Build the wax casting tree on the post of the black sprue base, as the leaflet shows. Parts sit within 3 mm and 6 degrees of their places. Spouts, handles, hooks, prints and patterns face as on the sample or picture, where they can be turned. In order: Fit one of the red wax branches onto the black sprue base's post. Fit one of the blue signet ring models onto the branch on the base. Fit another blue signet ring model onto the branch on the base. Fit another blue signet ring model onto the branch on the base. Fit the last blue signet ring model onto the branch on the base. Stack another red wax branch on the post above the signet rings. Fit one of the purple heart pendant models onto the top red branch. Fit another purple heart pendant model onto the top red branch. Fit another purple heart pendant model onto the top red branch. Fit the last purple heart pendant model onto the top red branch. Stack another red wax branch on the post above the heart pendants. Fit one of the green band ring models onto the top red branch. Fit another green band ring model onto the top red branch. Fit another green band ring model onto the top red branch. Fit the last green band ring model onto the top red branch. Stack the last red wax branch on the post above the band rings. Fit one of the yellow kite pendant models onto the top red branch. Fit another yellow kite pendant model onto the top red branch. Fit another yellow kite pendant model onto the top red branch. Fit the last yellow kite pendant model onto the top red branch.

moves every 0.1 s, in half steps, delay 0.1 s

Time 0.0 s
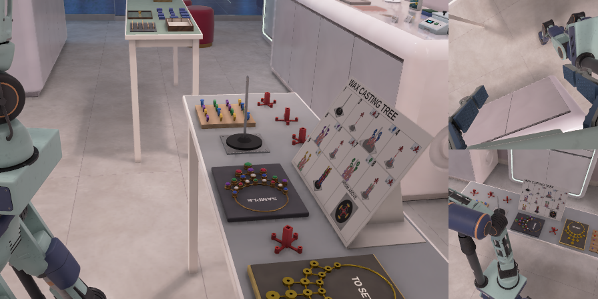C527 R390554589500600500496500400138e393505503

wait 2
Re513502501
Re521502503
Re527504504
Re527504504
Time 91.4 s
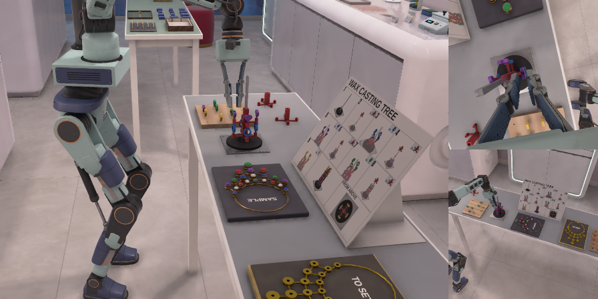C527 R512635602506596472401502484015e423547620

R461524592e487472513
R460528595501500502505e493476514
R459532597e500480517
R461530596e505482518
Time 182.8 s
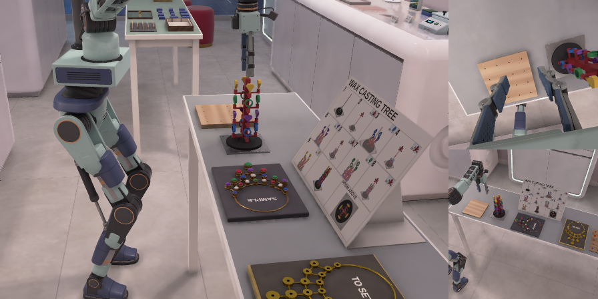C527 R524620639506600501516500401060e434552623

done
